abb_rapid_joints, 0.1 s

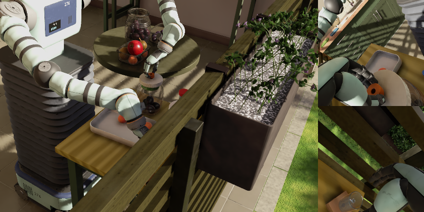R joints 69 34 -48 43 63 -63 50, 712 -269 115, 0 0 -100, 99 -15 0, 65, tips 13 0 104, 17 78 106, 4 78 105. L joints 111 45 -126 82 -22 57 71, 490 94 184, -7 1 -100, 23 97 -1, 20, tips 14 -22 104, 18 -53 105, 3 -55 104. Torso joints 269. Base. Camera 1127 -1040 939, -37 73 -58, 86 50 8
T_ROB_R: MoveAbsJ [68.7,34.1,-48.4,43.1,63.3,-62.8,49.6], vmax, fine, tool0;
T_ROB_R: g_MoveTo 65.5;
T_ROB_R: Set_thumb [12.8,0.1,104.3];
T_ROB_R: Set_index [17.5,78.1,105.6];
T_ROB_R: Set_middle [3.7,78.2,105.0];
T_ROB_L: MoveAbsJ [111.4,44.5,-126.1,82.3,-22.2,56.8,70.9], vmax, fine, tool0;
T_ROB_L: g_MoveTo 19.5;
T_ROB_L: Set_thumb [13.6,-21.9,104.0];
T_ROB_L: Set_index [17.7,-53.1,105.1];
T_ROB_L: Set_middle [3.5,-55.0,104.2];
Set_torso [269.4];
Set_base [0.0,0.0,0.0];

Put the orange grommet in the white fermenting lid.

T_ROB_R: MoveAbsJ [68.9,33.9,-48.4,42.6,63.3,-62.7,49.4], vmax, fine, tool0;
T_ROB_R: g_MoveTo 65.9;
T_ROB_R: Set_thumb [12.9,-0.3,104.8];
T_ROB_R: Set_index [17.4,78.3,105.5];
T_ROB_R: Set_middle [3.2,78.4,105.2];
T_ROB_L: MoveAbsJ [111.2,44.4,-126.0,82.1,-22.3,56.7,70.7], vmax, fine, tool0;
T_ROB_L: g_MoveTo 4.9;
T_ROB_L: Set_thumb [14.7,-38.4,99.2];
T_ROB_L: Set_index [17.4,-44.5,101.7];
T_ROB_L: Set_middle [3.8,-47.8,102.0];
Set_base [0.1,-0.1,0.0];
